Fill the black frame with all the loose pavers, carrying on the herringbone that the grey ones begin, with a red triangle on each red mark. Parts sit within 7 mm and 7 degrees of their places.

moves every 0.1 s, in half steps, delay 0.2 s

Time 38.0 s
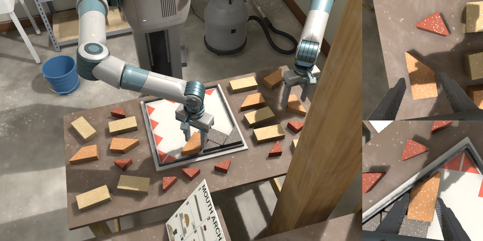C551 R497775444500600500414500551055e417686467 L599781494500600500404500473072e621684572

L498498502500500500460
L498498502500500500460
L498498502500500500490
L498498502500500500490
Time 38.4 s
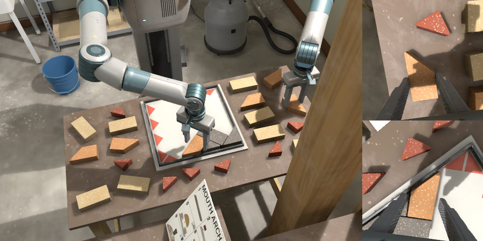C551 R497777444500600500414500551068e418688467 L599782494500600500404500473055e621684571

L498498502500500500490
R498498502500500500504 L498494502
R496490499500502500500 L498476502
R489480494500506500500e496486501 L498454502
R465472479498518500500 L494432501500498500500
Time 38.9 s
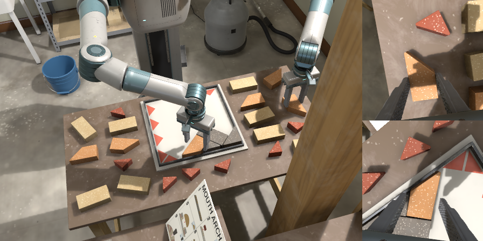C551 R497777444500600500414500551073e418688467 L599782494500600500404500473055e621684571

R436470464498534500500 L488424500500492500500
R401472441500554500500 L471432494500476500500
R378478424500570500500 L452444485500458500500e489470473
R364486414500580500500 L427464476500436500500
